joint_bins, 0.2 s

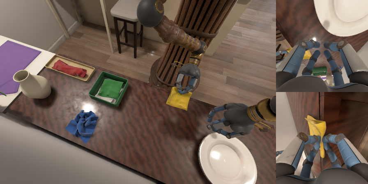R joints 5 82 -137 120 17 -95 5, 565 26 13, 79 -1 -61, -42 71 -56, 9, tips 0 -16 176, 13 1 175, 1 13 175, -13 -2 175. L joints 45 89 -107 91 98 -57 -94, 756 188 116, 9 -30 -95, 73 66 -14, 24, tips 0 22 179, 22 0 179, 0 -22 179, -22 0 179. Torso joints 353. Base. Camera 1036 -112 745, -44 -15 -88, -35 93 2

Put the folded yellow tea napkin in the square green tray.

129 129 130 131 130 127 127 0 128 129 128 128 128 128 128 128 128 129 128 128 128 128 128 128 128 128 128 31 128 128 128 128 128 128 128 128 128 128 128 128 128 128 128 128
